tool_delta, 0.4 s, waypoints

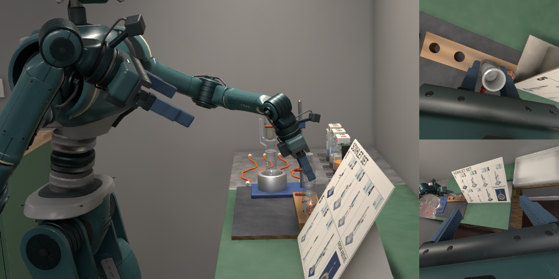R -62 133 941, 76 53 37, 26 27 -93, 110. L 250 432 1540, 39 92 2, 6 -1 -100, 35. Base. Camera 580, -1 20 98, 100 6 0

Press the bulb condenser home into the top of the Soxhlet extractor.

R500500500 L561475350500500500465 B500500500
